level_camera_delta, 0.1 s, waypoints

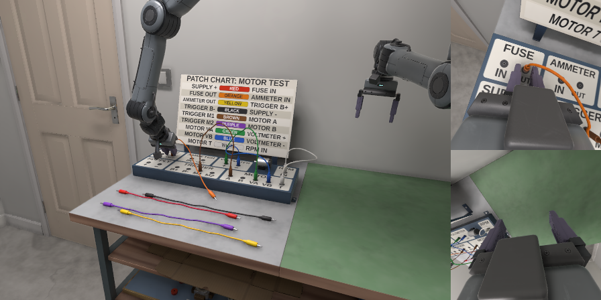R 510 231 979, -2 100 2, 86 2 -51, 94. L -222 424 1135, 15 74 65, 97 0 -23, 22. Base. Camera 1353, 0 34 94, 100 -1 0

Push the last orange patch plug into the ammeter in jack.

R500500500500501499500 L480480411499500501500 B500500500
